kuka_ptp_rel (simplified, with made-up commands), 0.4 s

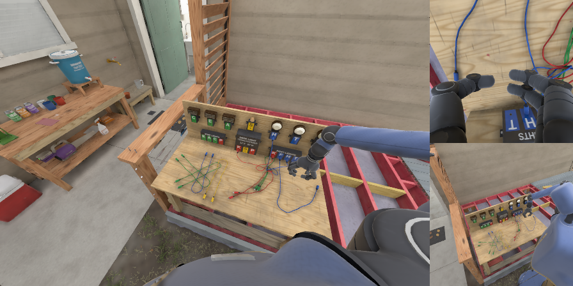R joints 71 86 -101 109 -60 -12 64, 499 -652 102, 3 -1 -100, 69 72 1, 24, tips 0 -24 159, 15 23 160, -15 22 161. Torso joints 915. Camera 133 -28 912, 68 -14 -72, -21 -98 -1

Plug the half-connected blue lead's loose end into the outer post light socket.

PTP_REL {A1 -4.00, A2 5.99, A3 -0.63, A4 -4.51, A5 5.05, A6 4.41, A7 -5.61}
GRIP(24.3)
